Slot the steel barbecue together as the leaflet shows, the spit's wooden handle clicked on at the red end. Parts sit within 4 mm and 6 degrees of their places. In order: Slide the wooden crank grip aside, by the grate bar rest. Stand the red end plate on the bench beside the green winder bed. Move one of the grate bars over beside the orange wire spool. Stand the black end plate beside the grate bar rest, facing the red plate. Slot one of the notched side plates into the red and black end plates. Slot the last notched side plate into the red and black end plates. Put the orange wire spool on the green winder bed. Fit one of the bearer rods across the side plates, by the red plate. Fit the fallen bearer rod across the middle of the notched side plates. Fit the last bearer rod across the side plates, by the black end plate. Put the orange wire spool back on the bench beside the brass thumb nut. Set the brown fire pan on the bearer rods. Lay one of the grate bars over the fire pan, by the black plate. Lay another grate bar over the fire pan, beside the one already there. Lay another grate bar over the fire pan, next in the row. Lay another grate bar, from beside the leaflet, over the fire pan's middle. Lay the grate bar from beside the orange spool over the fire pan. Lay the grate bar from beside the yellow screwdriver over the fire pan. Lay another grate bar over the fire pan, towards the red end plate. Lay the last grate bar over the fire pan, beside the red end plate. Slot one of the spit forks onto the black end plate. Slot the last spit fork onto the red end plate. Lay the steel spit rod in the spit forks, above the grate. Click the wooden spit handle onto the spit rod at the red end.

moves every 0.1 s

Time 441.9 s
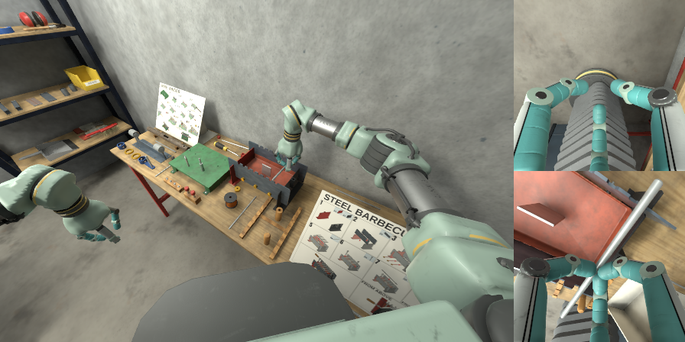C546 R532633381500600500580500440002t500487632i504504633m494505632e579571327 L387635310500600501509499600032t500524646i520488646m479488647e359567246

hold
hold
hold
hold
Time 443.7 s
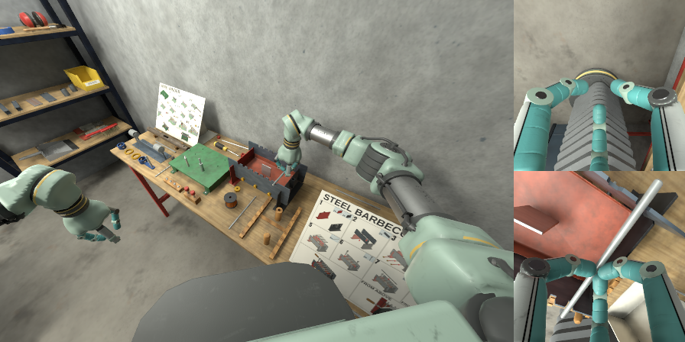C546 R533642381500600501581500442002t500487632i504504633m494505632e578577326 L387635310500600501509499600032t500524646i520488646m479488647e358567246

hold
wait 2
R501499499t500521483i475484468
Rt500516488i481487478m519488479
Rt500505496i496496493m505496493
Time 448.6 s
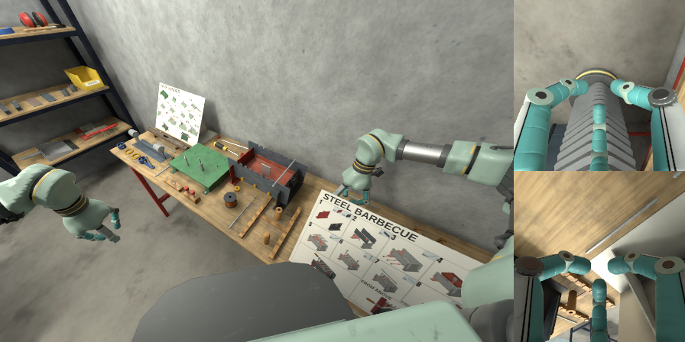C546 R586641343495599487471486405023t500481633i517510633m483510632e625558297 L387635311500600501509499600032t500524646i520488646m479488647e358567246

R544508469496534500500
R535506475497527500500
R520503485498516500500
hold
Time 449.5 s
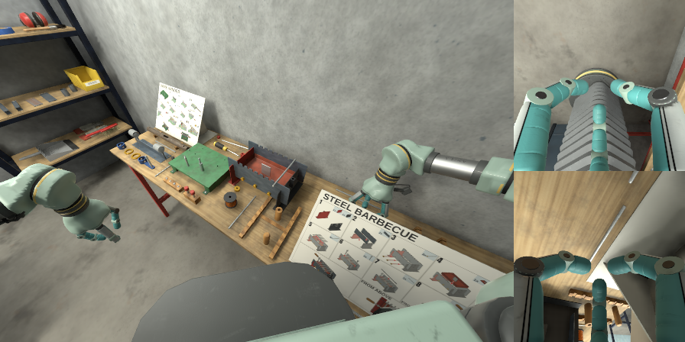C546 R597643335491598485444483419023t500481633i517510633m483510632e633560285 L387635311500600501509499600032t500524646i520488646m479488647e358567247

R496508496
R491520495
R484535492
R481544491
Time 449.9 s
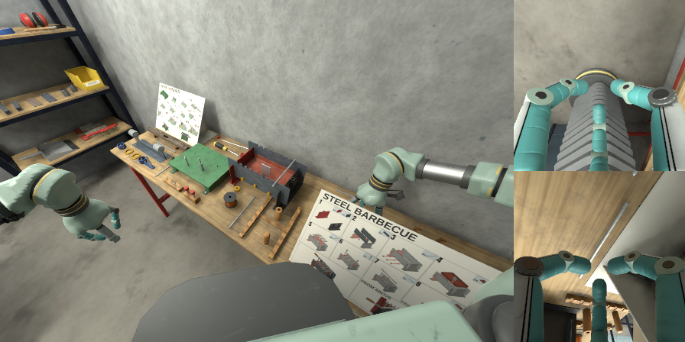C546 R593651333491598485444482419023t500481633i517510633m483510632e632562287 L387635311500600501509499600032t500524646i520488646m479488647e358567247

R479549489
R480550489e486522516
R484547490e486521515
R490542492e488519511
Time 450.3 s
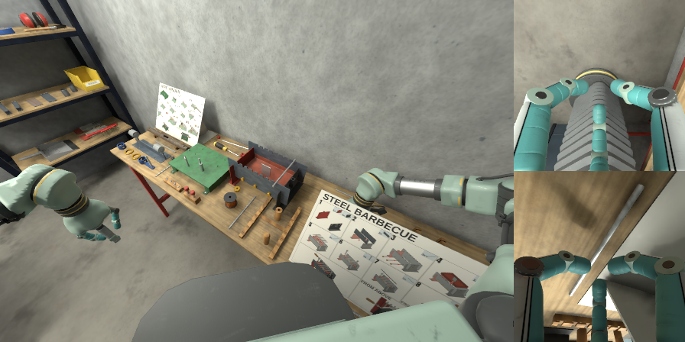C546 R587669330491598485444482419023t500481633i517510633m483510632e628570292 L387635311500600501509499600032t500524646i520488646m479488647e358567247

R495532493e491517507
R498520495e494512504
R499509498e496506503
Re498501502
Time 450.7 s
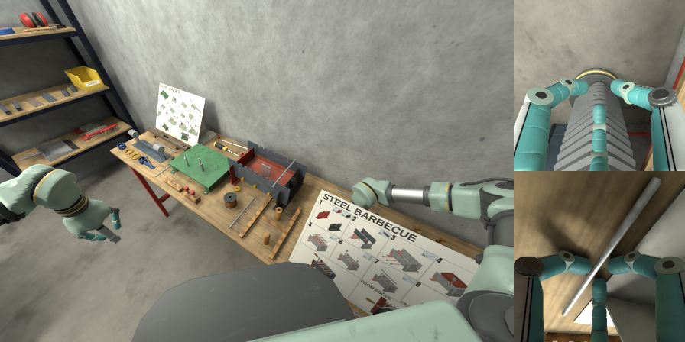C546 R586677329491598485444483419022t500481632i517510633m483510632e625575293 L387635311500600501509499600032t500524646i520488646m479488647e358567247

R500500499
hold
Rt500499501
Rt500504501i496498500m503498500
Rm504498500
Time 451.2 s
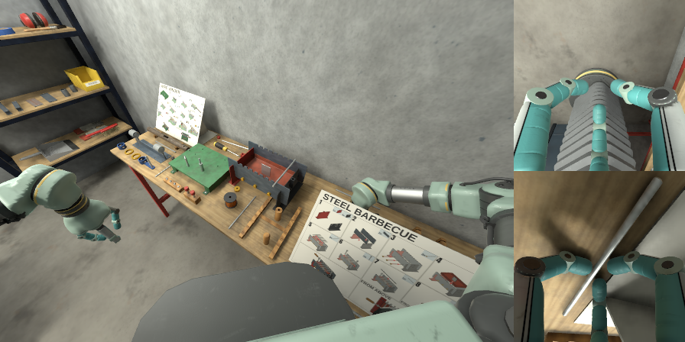C546 R586677329491599486444483419019t500483632i515509633m485509632e625574294 L387635311500600501509499600032t500524646i520488646m479488647e358567247

Rt500504501i496497500m504498500
Rt500504500i496497500m504498500
Ri496497500m504497500
Rt500501500i495498500m504497500
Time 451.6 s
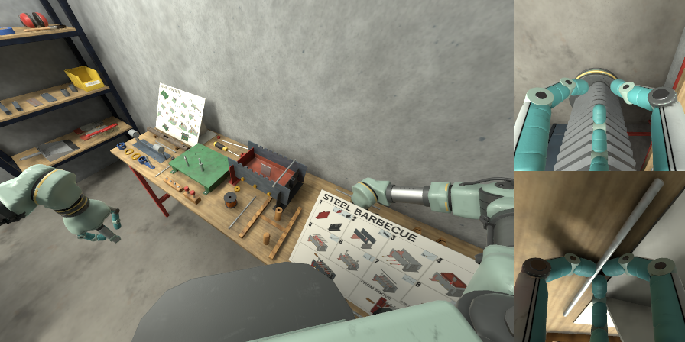C546 R586677329491598485444483419010t500487632i511506633m489507633e625574294 L387635311500600501509499600032t500524646i520488646m479488647e358567247

Rt500498500i495497499m504497500
Ri495497500m505497500
Ri496497500
Ri496497500m505497500
Rt500504498i496497496m505497496
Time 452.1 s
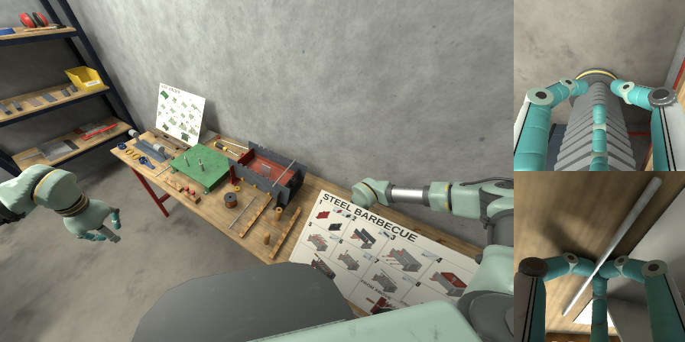C546 R586677329491598485444483419005t500485632i506504634m493504634e625574294 L387635311500600501509499600032t500524646i520488646m479488647e358567247

Rt500505498i495496495m505497495
Rm505497495
Rt500505498
R500499499i494496495m506496495
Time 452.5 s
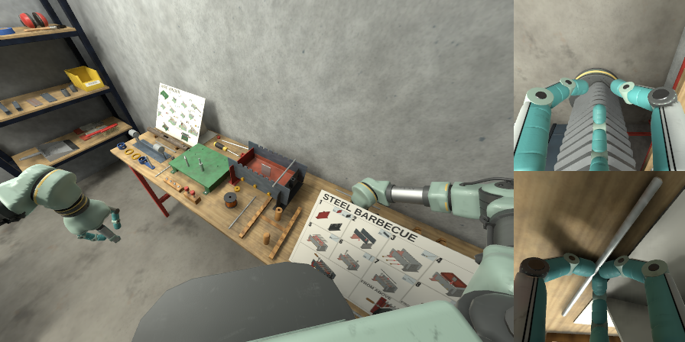C546 R586677329491598485444483419004t500486632i506505633m493504633e625574294 L387635311500600501509499600032t500524646i520488646m479488647e358567247

Rt500506497i493495494m507496494
R500498499
R500494499t500507496i492494493m509495493
R500489500i491494492m509494492
R498478502501499500500
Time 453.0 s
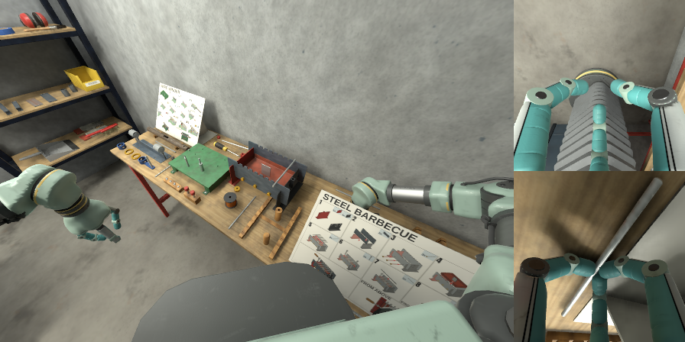C546 R586676329491598485444483419004t500486632i506505633m493504633e626574293 L387635311500600501509499600032t500524646i520488646m479488647e358567247

R495468506501495500500t500508495i489493491m511494491
R486459517502487500500
R477456528502479499500t500509495i488492490m512493490
R470454537503474499500t500510494i488492489m513492489
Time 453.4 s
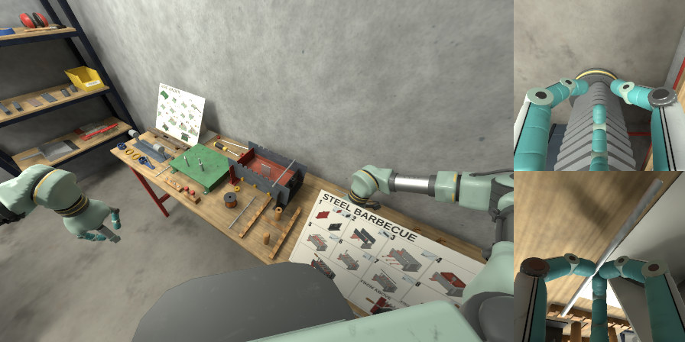C546 R582664334493599486455484412004t500486632i506505633m493504633e625569296 L387635311499600501509499600032t500524646i520488646m479488647e358567247

R469454539503473499500i487491488
R470452537503473499500t500511493i486491488m514492488
R471449531503473499500i487491488m514491488
R472444522503475499500i486490487m514491487e478469524
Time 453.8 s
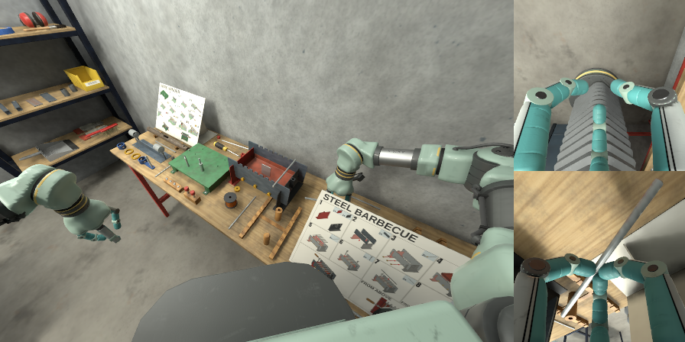C546 R572647347498599488486488402003t500487632i505505633m494505633e617562306 L387635311500600501509500600032t500524646i520488646m479488647e358567246

R472443515503477500500t500512492i486490486m515490486
R468450516503475500500i485489485m515490485
R462463523503472501500t500513491m516490484
R456481533503470501500i484489484
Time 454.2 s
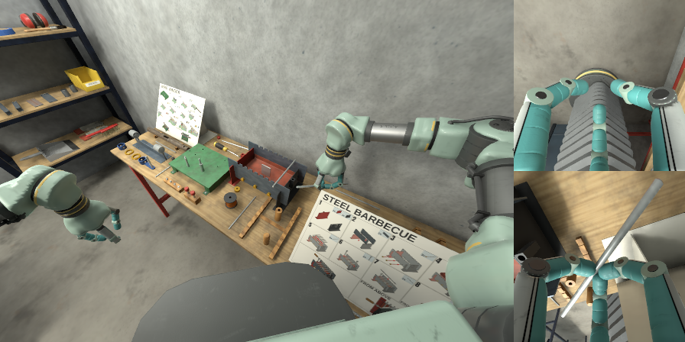C546 R561630355501600492517492402003t500487632i505505633m494504633e610552313 L387636311500600501509499600032t500524646i520488646m479488647e358567247

R453496540503469502500t500514490m517489483
R452505544503469502500i483488483m518489482
R452508544503469502500i483488482
R452507543504469502500t500515489i482487481m519488481
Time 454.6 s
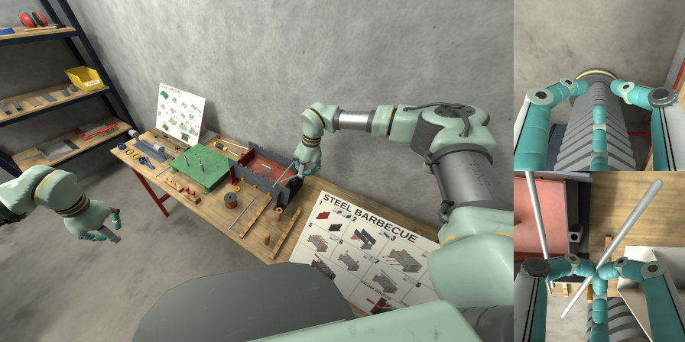C546 R544630370502600495552495415002t500487632i505505632m494505633e592552324 L387636311500600501509500600032t500524646i520488646m479488647e358567246

R453507541504469502500m519488480
R460506536504473502500t500516488i481487479m520488479
R469504528503479502500m520487479
R483502516502487501500t500517487i480486478m520487478
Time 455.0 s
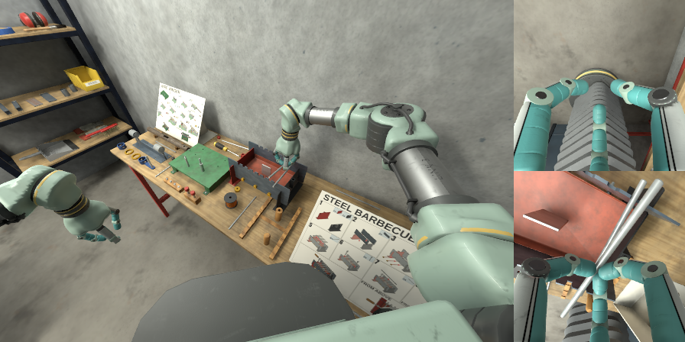C546 R529633383500600499577499437002t500487632i505505632m494505633e573555330 L387636310500600501509499600032t500524646i520488646m479488647e358567246

R493500506m521487477
Ri479486477
Rt500518486i479485476m522486476
Ri478485475m522486475
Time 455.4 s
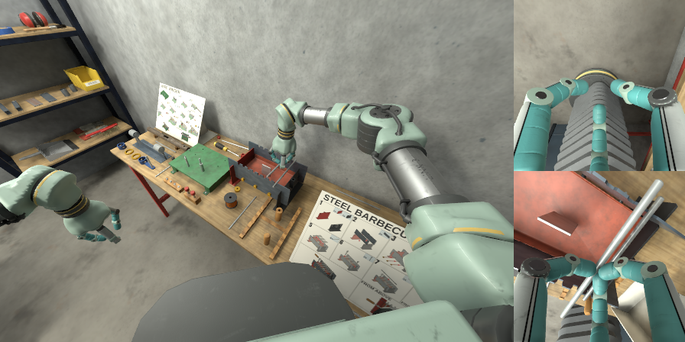C546 R527634385500600500581500441002t500487632i505505632m494505633e570556331 L387636310500600501509499600032t500524646i520488646m479488647e358567246

R501498499t500519485i478485474m523486474
Rm523485473
R501501499t500519484i477484472m524485472
R501506499t500520484
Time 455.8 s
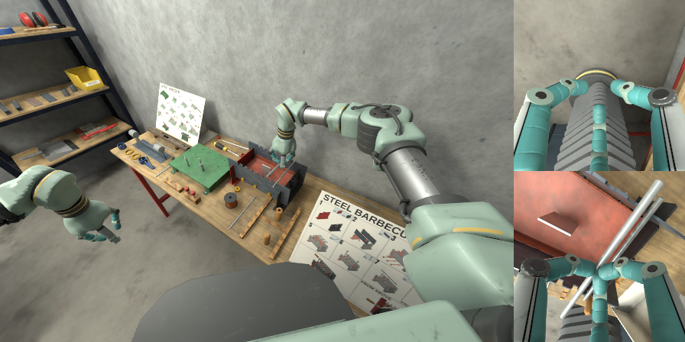C546 R527634385500600500581500441002t500487632i505505632m494505633e569556331 L387636310500600501509499600032t500524646i520488646m479488647e358567246

R502513499500499500500i476484471m524485471
R501518499t500521483i476484470m525484470
R501518499m525484469
R501514499t500521482i475483469m526484468
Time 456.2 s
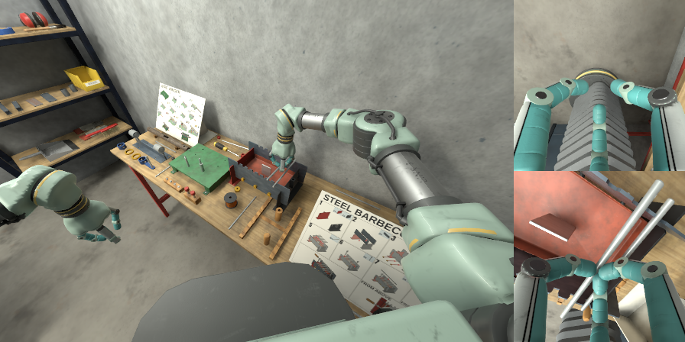C546 R527639386500600500581500442002t500488632i505505632m494505633e568560331 L387636310500600501509499600032t500524646i520488646m479488647e358567246

R501509498
R501506498
R501504498
hold
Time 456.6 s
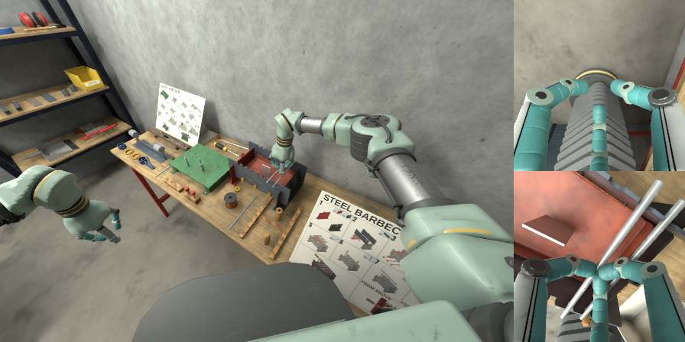C546 R527643386500600500581500442002t500488632i504505632m494505633e568562331 L387636310500600501509499600032t500524646i520488646m479488647e358567246

hold
hold
Rm525484469
Rt500516488i482487479m519488479
Rt500505496i496495493m505496493
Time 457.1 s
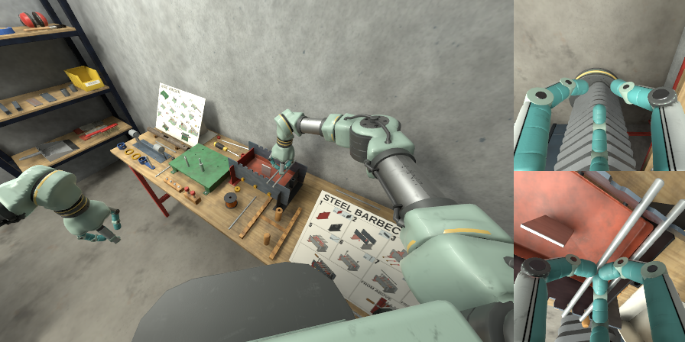C546 R527643386500600500581500442002t500488632i504505632m494505633e567562331 L387636310500600501509499600032t500524646i520488646m479488647e358567246

Rt500497500i508502499m493503499
Rt500495501i510503500m491503500
hold
Rm495502501
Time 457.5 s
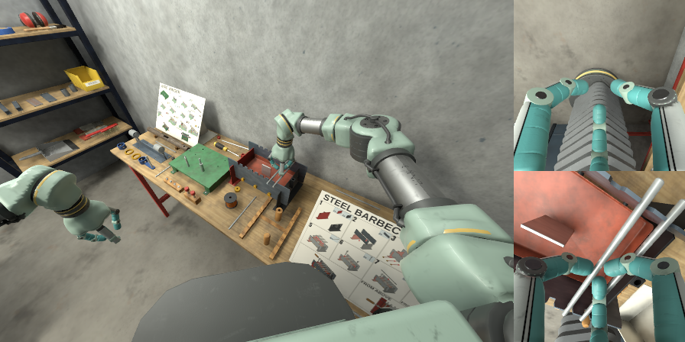C546 R527643386500600500581500442016t500483633i513508632m487507632e568562331 L387636310500600501509499600032t500524646i520488646m479488647e358567246

Ri502501501
hold
R501496499t500501500
R501491498
R501485498
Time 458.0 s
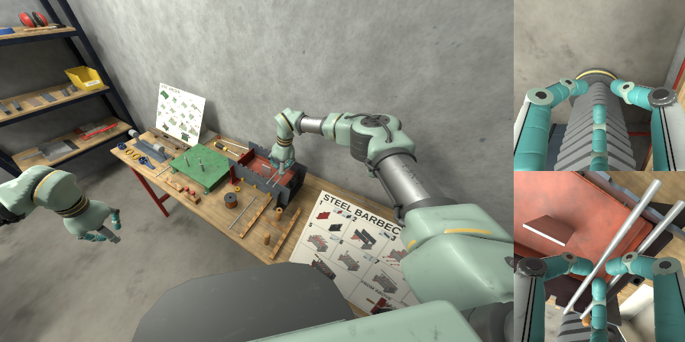C546 R527642386500600500581500442018t500484633i514508633m485508632e568561331 L387636310500600501509499600032t500524646i520488646m479488647e358567246

R504481497500498500500
R517480494500491499500
R532482488500482498500
R548487483500474497500
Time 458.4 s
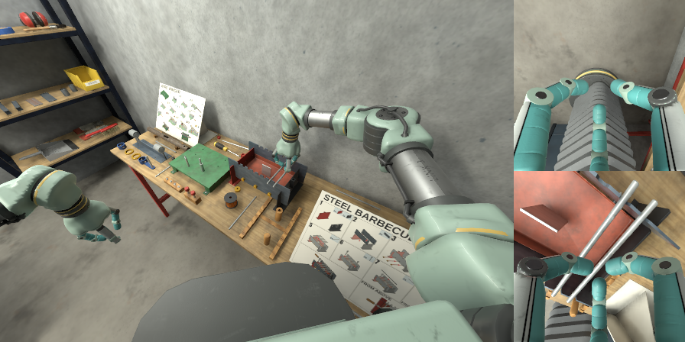C546 R534635383502600500588499453017t500484633i514508633m485508632e573556330 L387636310500600501509499600032t500524646i520488646m479488647e359567246

R557493479499468497500
R562497478499465496500
R563499477499464496500
R562500478499464496500
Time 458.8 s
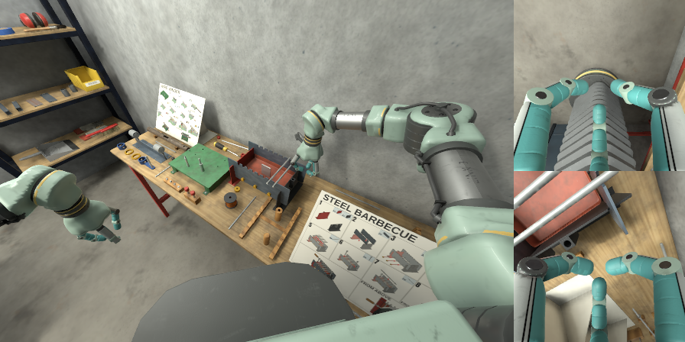C546 R554635376506600501600494493017t500484633i514508633m485508632e591552324 L387636311500600501509499600032t500524646i520488646m479488647e358567246

R563501479499464496500
R563504481500464496500
R563506484501464496500
R563510487502465496500
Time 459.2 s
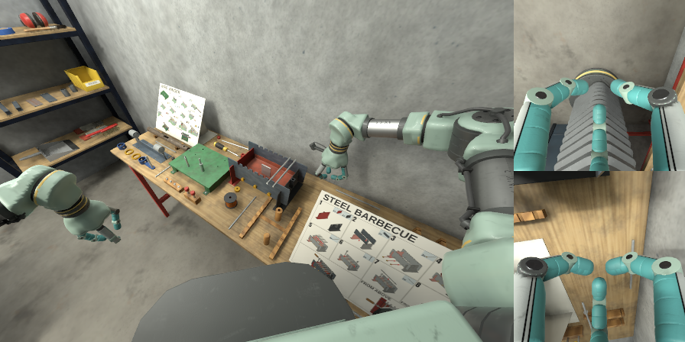C546 R577636370509599505593489536017t500484633i514508633m485508632e607550315 L387636311500600501509499600032t500524646i520488646m479488647e358567246

R563513490502465496500
R564514491502465496500
R562514492502465497500
R554512493502470497500
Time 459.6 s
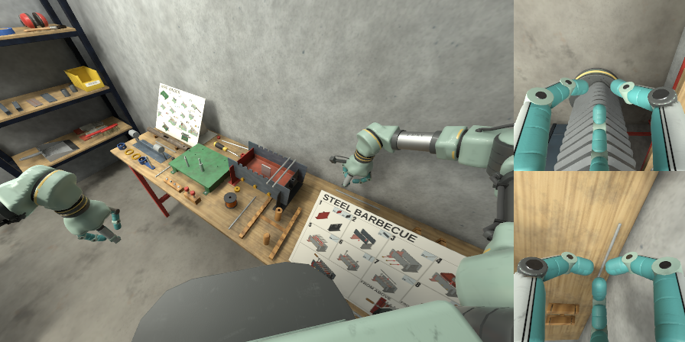C546 R599642368510599512569485571017t500484633i514508633m485508632e619552304 L387636311500600501509499600032t500524646i520488646m479488647e358567246

R542510494501476498500
R524505496501485498500
hold
R502499499
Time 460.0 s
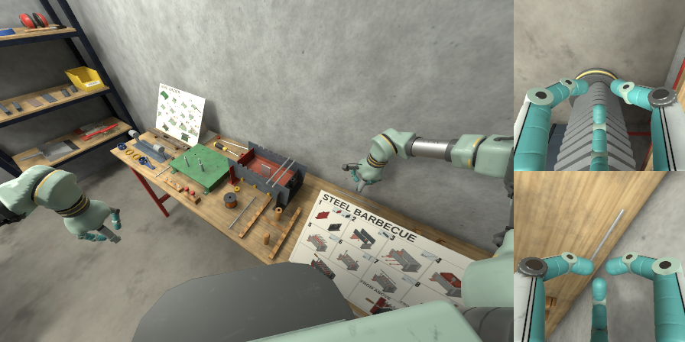C546 R607644367509599514555483581017t500484633i514508633m485508632e624553299 L387636311500600501509499600032t500524646i520488646m479488647e358567247

hold
hold
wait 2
R499498498
hold
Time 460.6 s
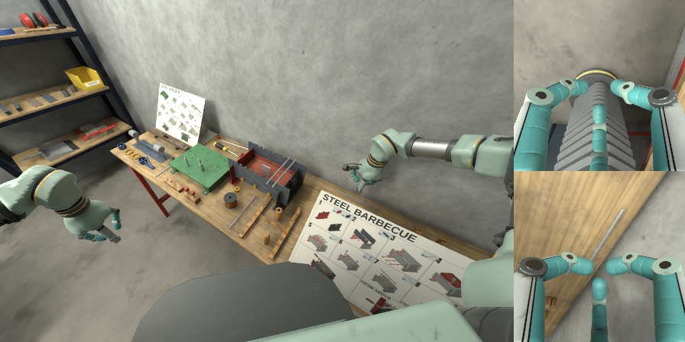C546 R607644367509599514556483581017t500484633i514508633m485508632e624553299 L387636311500600501509499600032t500524646i520488646m479488647e358567247

hold
hold
R505508500t500497500i502501500m498501500
R510520502
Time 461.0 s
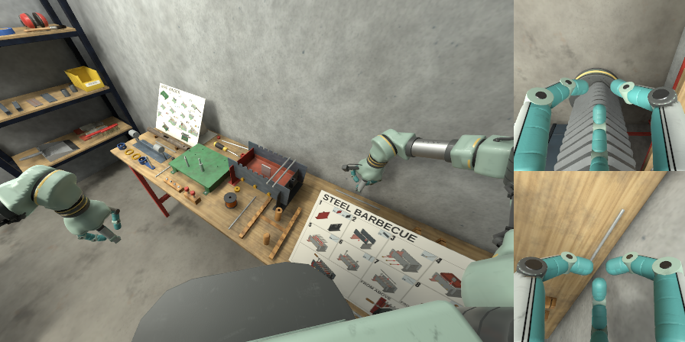C546 R608645367509599514556483581020t500482633i515509633m484509632e624554299 L387636311500600501509499600032t500524646i520488646m479488647e358567247

R517535504i502501500
R522544507500501500500
R524549508
R523549508
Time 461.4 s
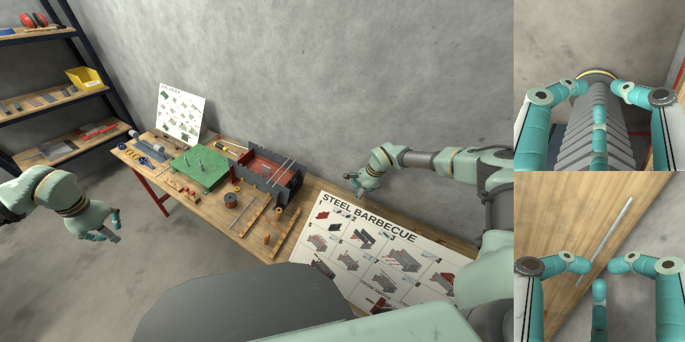C546 R615661369509599514556483581022t500481633i517510633m483509633e620562303 L387636311500600501509499600032t500524646i520488646m479488647e358567247

R517547506
R511542505
R505532503
R503520501
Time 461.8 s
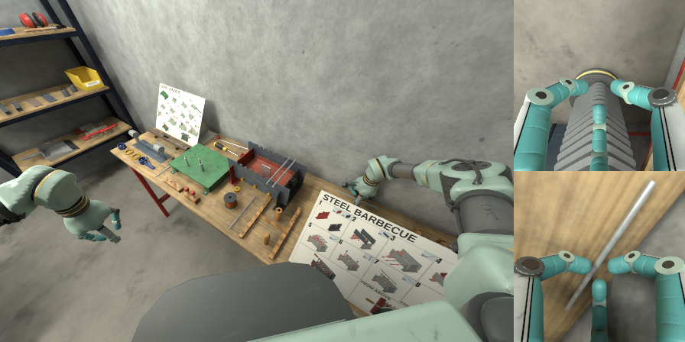C546 R619676371509599514556483581022t500481633i517510633m483509633e614574306 L387636311500600501509499600032t500524646i520488646m479488647e358567246

R501509500
hold
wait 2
Rt500499501
Rt500504501i496498500m504498500
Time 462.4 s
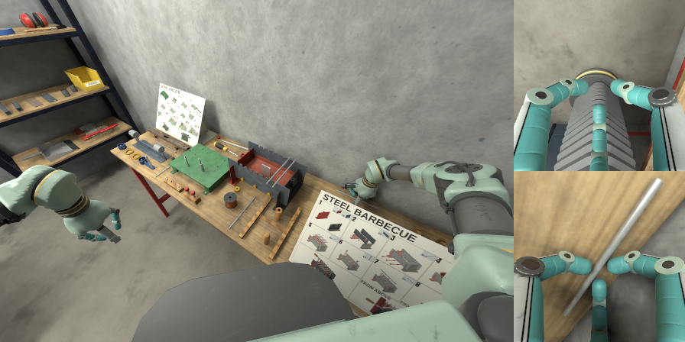C546 R619677372510599514556483581022t500481632i517510633m483509633e613576307 L387636311500600501509499600032t500524646i520488646m479488647e358567247

Rt500505501
Ri495497500m504498500
Rt500504500i495497500m504498500
Rt500504500i495497500m504498500
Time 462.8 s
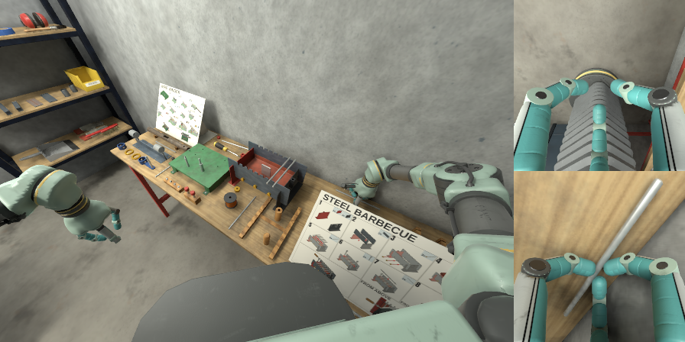C546 R619677372510599514556483581012t500487633i512507633m488507633e613576307 L387636311500600501509499600032t500524646i520488646m479488647e358567247

Rt500499500i495497500m504497500
Ri495497499m504497500
Ri495496499m505497499
Ri495496499m505497499
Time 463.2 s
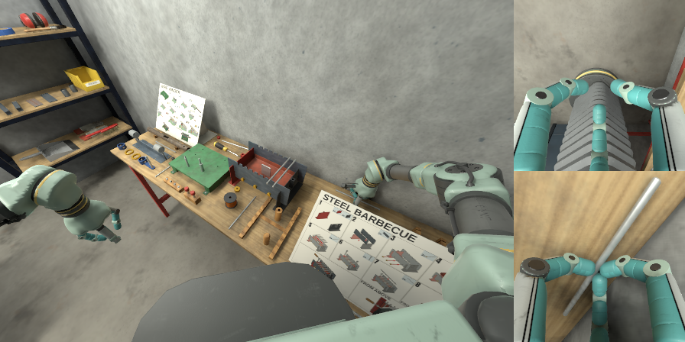C546 R619677372510599514556483581006t500486633i507505633m492505633e613576307 L387636311500600501509499600032t500524646i520488646m479488647e358567247

Rm505497499
Rt500504498i496496496m504497496
Rt500505497i495496495m505497495
hold
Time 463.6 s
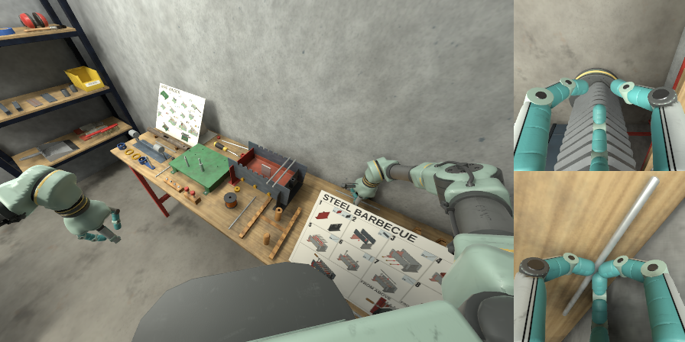C546 R619677372510599514556483581004t500486633i506504633m493505633e613576307 L387636311500600501509499600032t500524646i520488646m479488647e358567246

Rt500505498
Rt500506498i494496495m506496496
Rt500506497i493495494m506495495
R500498499
R500495499t500507496i492494493m508494494
R499489499i491494493m509494493
R497478500500502500500t500508496i491493492
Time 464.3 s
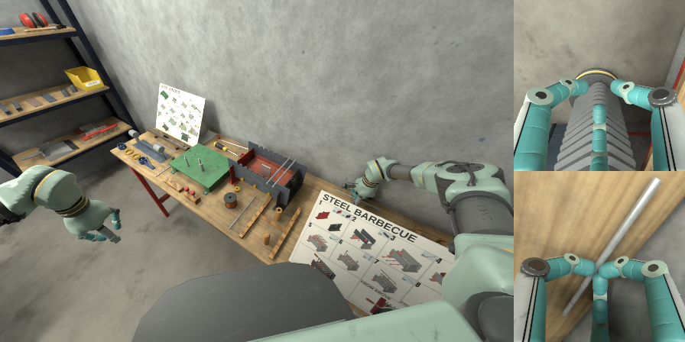C546 R619676372510599514556483581004t500486633i506505633m494505633e613575307 L387636311500600501509499600032t500524646i520488646m479488647e358567246

R492468501500504500500t500508495i490493491m510493492
R478460503500511501500
R463456505499518502500t500509494i489492489m511492490
R453455507498523502500t500510494i488492489
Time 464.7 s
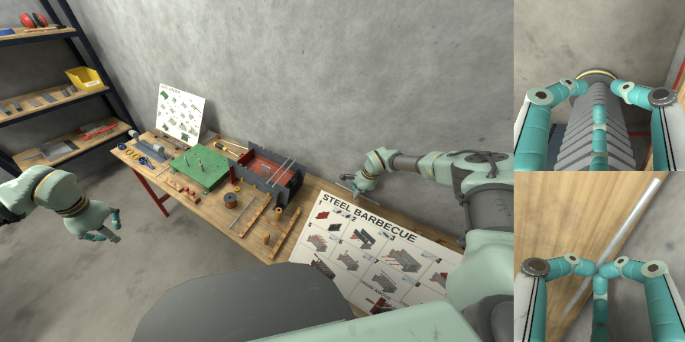C546 R613664373510599513565484574003t500487633i506505633m494505633e615567307 L387636311499600501509499600032t500524646i520488646m479488647e358567246

R450455508498525502500t500510493i487491488m512492489
R449456507498525502500t500511493m512491489
R450455507499525503500i486490487m513491488
R450456507499525503500t500512492i486490486m513490487
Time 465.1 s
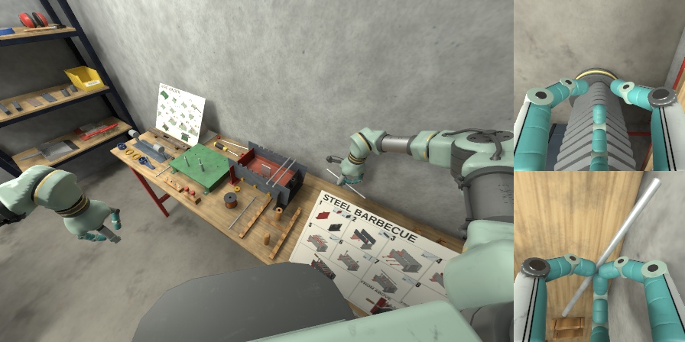C546 R596649376511599508585487552003t500487633i505505633m494505633e611558312 L387636311500600501509499600032t500524646i520488646m479488647e358567246

R450456507498525503500i485490486m514490487
R448460507498525503500t500513491i484489485m515490486
R445464508498526503500i484489484m515489485
R442472510499527503500t500514490i483489483m516489484
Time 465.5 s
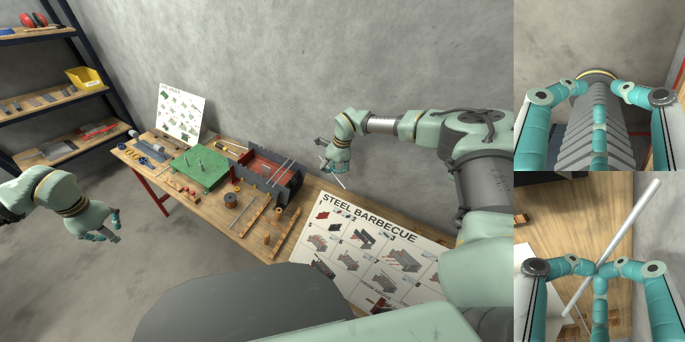C546 R577635379509600503597491523003t500487633i505505633m494505633e602551318 L387636311500600501509499600032t500524646i520488646m479488647e358567246

R439481510500528503500i483488483
R437490511500529503500t500515490i482488482m517488483
R436498510501529503500t500515489i482488481m517488482
R436502510501529503500m518488482
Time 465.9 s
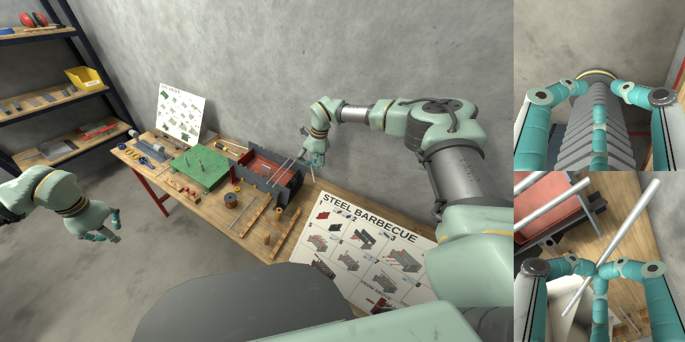C546 R555631383506600500599494489003t500487633i505505633m494505633e588550325 L387636311500600501509499600032t500524646i520488646m479488647e358567246

R436504510501528503500t500516489i481487480m518487481
R436504510501528504500t500516488i480487479m519487480
R438504510501527504500t500517487i480486478m519487479
R447503508501524503500i479486477m520487478
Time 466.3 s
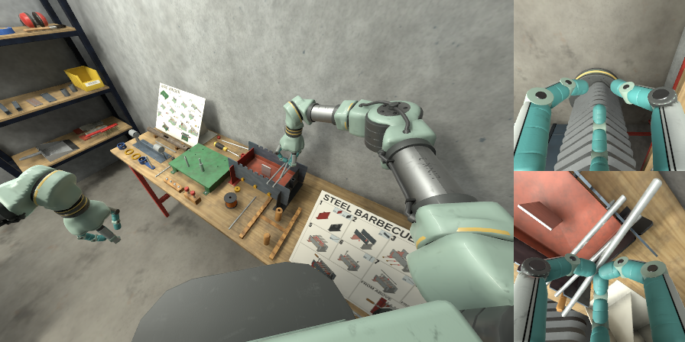C546 R532633387502600499590498456003t500487632i505505633m494505633e570554331 L387636310500600501509499600032t500524646i520488646m479488647e358567246

R459502506501519502500m520486478
R476500503501512501500t500518486i478485476m521486477
Ri478485475m521486476
Rt500519485i478485474m522485475
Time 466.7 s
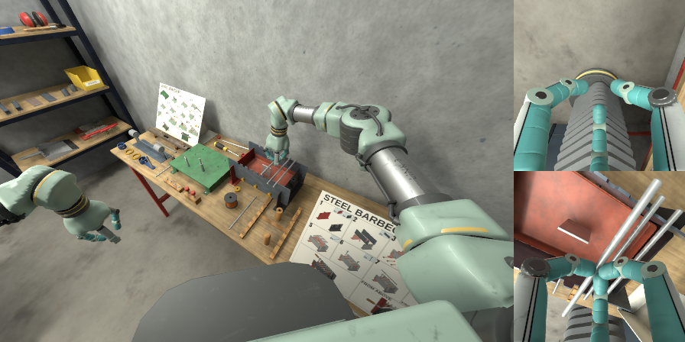C546 R521634389500600500580500440003t500487632i505505633m495505633e560557332 L387636310500600501509499600032t500524646i520488646m479488647e359567246

Ri477485474
Ri477484473m523485474
Rt500520484i476484472m523485473
Rt500520483i476484471m523484472
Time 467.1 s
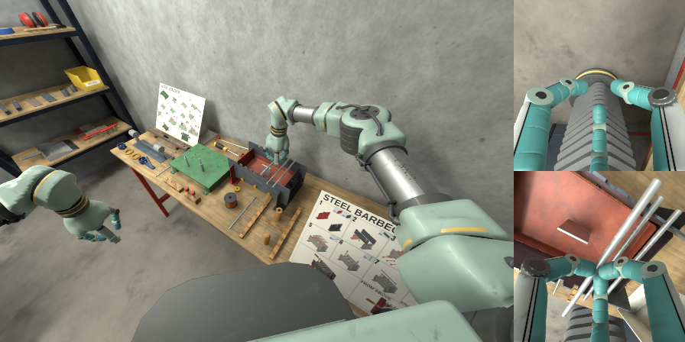C546 R521634389500600500580500440002t500487632i505505633m495505633e560557332 L387636310500600501509499600032t500524646i520488646m479488647e358567246

hold
Rt500521482i475483469m524484470
hold
Rt500522482i474483468m525483469
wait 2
R502504498
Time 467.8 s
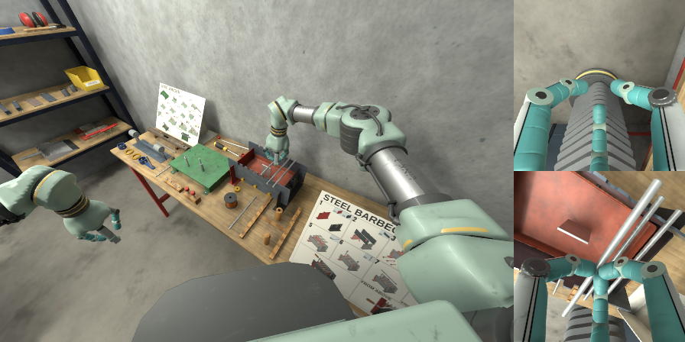C546 R521634389500600500580500441002t500488632i505505633m495505633e560557332 L387636310500600501509499600032t500524646i520488646m479488647e358567246

R502510498
R502517498500499500500
R502518499
R502515499
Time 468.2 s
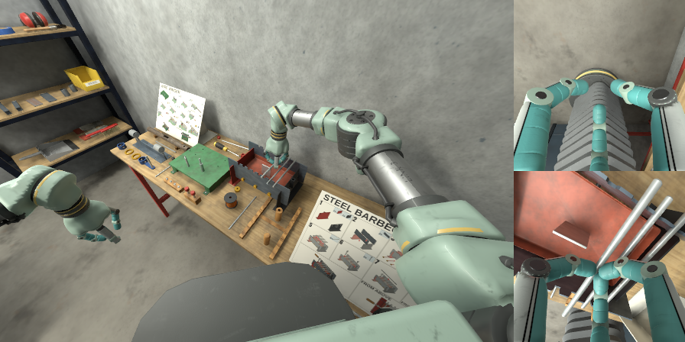C546 R521639389500600500581500441002t500488632i505505633m495505633e559560332 L387636310500600501509499600032t500524646i520488646m479488647e358567246

R502511499
R502507498
R501506497
hold
